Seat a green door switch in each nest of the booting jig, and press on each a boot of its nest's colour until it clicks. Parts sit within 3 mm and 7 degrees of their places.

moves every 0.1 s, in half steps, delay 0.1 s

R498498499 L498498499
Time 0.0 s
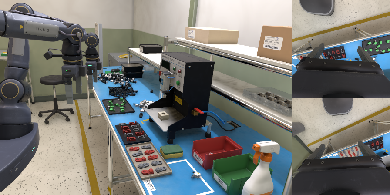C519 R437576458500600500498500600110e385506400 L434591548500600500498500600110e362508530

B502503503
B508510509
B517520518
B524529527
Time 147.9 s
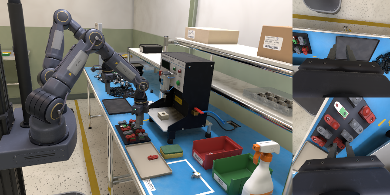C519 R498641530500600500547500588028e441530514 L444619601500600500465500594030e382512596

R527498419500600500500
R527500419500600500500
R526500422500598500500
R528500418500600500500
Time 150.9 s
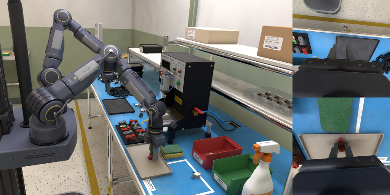C519 R515652479500600500542500409021e461547512 L444619601500600500465500594030e382512596

R488446514500478500500
R477456533500454500500
R466474548500430500500e456468508
R460490560500414500500
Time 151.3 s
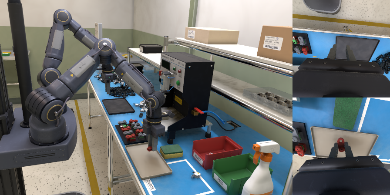C519 R512642484500600500559500419021e455539512 L444619601500600500465500594030e382512596

R455498567500406500500
R453498571500402500500
R450498570500400500500
R452500569501400502500
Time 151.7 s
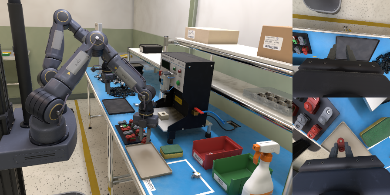C519 R503641499500600500597500477021e445532513 L444619601500600500465500594030e382512596

R455500570501402502500e472480499
R455498570500402500500
R454498568500402500500
R452498569500400500500
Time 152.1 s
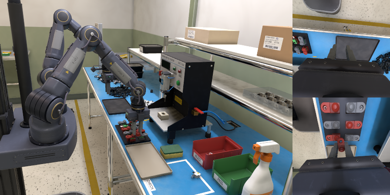C519 R494641515500600500586500551021e438527513 L444619601500600500465500594030e382512596

R453498571501400502500
R455500570501402502500
R455500570503402500500
R458498560502412499500
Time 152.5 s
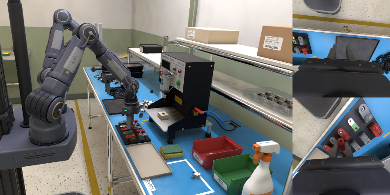C519 R482641533500600500517500599021e434524511 L444619601500600500465500594030e382512596

R464498552500426500500e490502507
R475498534500450500500
R486500518500470500500
R493498508
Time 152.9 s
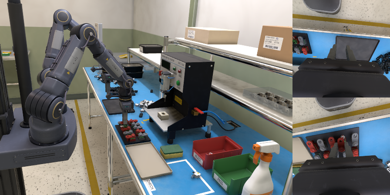C519 R476641542500600500471500596021e433524512 L444619601500600500465500594030e382512596

hold
R499498498500500500500
hold
hold
R499504496
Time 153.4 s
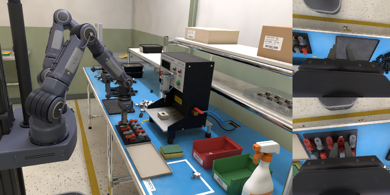C519 R476641544500600500465500594021e433524512 L444619601500600500465500594030e382512596

R499512496
R499518498
R499522498
R500522497
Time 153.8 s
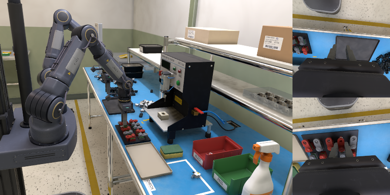C519 R476644544500600500465500594021e434526513 L444619601500600500465500594030e382512596

R500520497
R499518498
R499524498
R498526497
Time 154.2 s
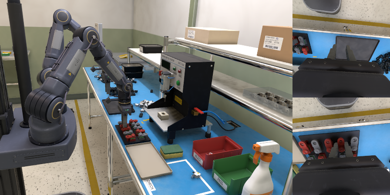C519 R476647544500600500465500594021e436527515 L444619601500600500465500594030e382512596

R499528498
hold
hold
R499514498
R499502498500500500510
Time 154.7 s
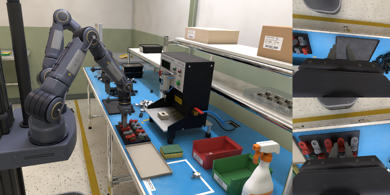C519 R476647544500600500465500594021e436528515 L444619601500600500465500594030e383512596

R499500498500500500507
hold
hold
hold
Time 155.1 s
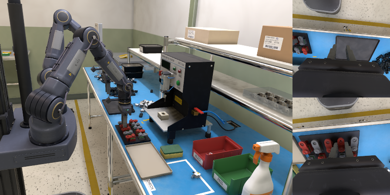C519 R476647544500600499465501594029e435528515 L444619601500600500465500594030e382512596

hold
R498496497
R498486497
R500474497
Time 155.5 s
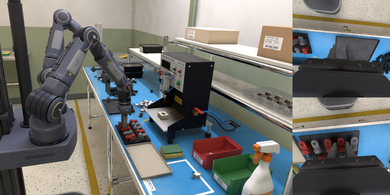C519 R476646544500600499465501594028e435527515 L444619601500600500465500594030e382512596

R508458494
R516444488502500499540
R528430481502500499540
R541418474500500500540
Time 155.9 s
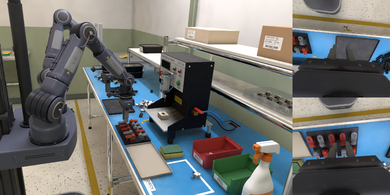C519 R478636542501600500465500594028e433523510 L444619601500600500465500594030e382512596

R541422474500500503540e501476464
R537432477500500500540
R522456486500500500540
R508482491500500500540
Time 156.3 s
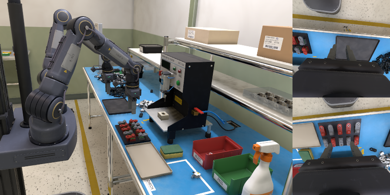C519 R487620537500600500465500594065e433517502 L444619601500600500465500594030e382512596

R504494495500500500538
hold
hold
hold
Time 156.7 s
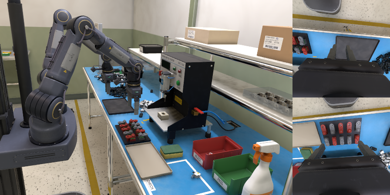C519 R488619537500600500465500594110e433516500 L444619601500600500465500594030e382512596

hold
hold
hold
hold
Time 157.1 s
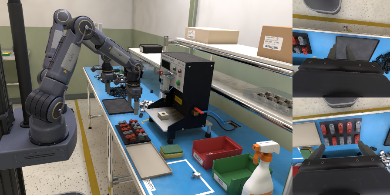C519 R487619537500600500465500594110e433516500 L444619601500600500465500594030e382512596

hold
hold
hold
hold
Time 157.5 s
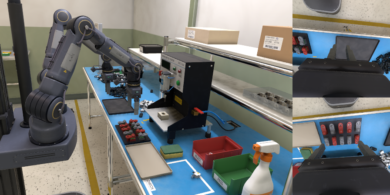C519 R487619537500600500465500594110e433516501 L444619601500600500465500594030e382512596

done
